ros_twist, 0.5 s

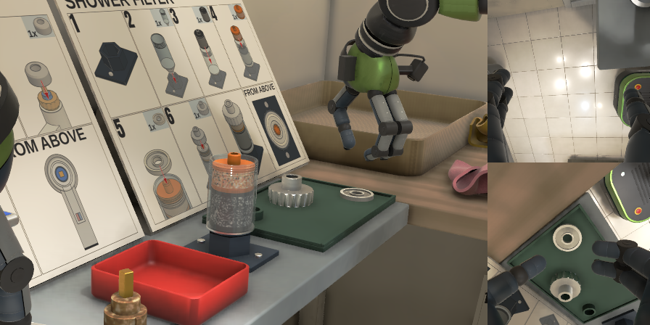R 521 -191 925, -1 0 -100, -87 50 1, 47, tips 0 -32 129, 12 32 130, -12 31 131. L 426 582 977, 14 10 -99, -15 -98 -12, 126, tips 0 75 145, 12 -74 147, -12 -74 147. Base. Camera 105 791 1179, 50 -83 -25, -84 -53 5

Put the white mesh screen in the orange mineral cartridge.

right_twist: {linear: {x: 0.004, y: 0.004, z: -0.041}, angular: {x: 0.00, y: -0.01, z: 0.00}}
right_gripper: {position: 0.046}
right_thumb: {thumb_x: 0.000, thumb_y: 0.000, thumb_z: 0.000}
right_index: {index_x: 0.000, index_y: 0.000, index_z: 0.000}
right_middle: {middle_x: 0.000, middle_y: 0.000, middle_z: 0.000}
left_twist: {linear: {x: 0.000, y: 0.000, z: 0.000}, angular: {x: 0.00, y: 0.00, z: 0.00}}
left_gripper: {position: 0.126}
left_thumb: {thumb_x: 0.000, thumb_y: 0.000, thumb_z: 0.000}
left_index: {index_x: 0.000, index_y: 0.000, index_z: 0.000}
left_middle: {middle_x: 0.000, middle_y: 0.000, middle_z: 0.000}
cmd_vel: {linear: {x: 0.000, y: 0.000}, angular: {z: 0.000}}
